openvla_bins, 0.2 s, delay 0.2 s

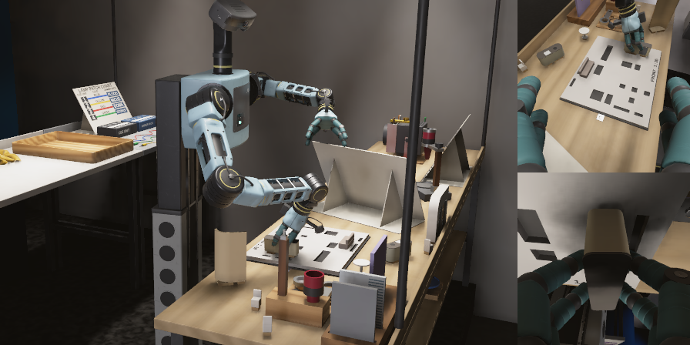R 73 219 2045, -41 79 46, -36 32 -88, 21, tips 19 -18 131, 19 20 131, -19 19 131, -19 -19 130. L 241 -118 2345, -6 72 -69, -100 -3 5, 112, tips 19 66 131, 19 -66 131, -19 -66 131, -19 66 131. Base. Camera 743, 2 -97 -25

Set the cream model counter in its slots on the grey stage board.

129 130 130 121 127 130 15 128 128 128 128 128 128 128 128 128 128 128 128 128 128 128 128 128 128 255 128 128 128 128 128 128 128 128 128 128 128 128 128 128 128
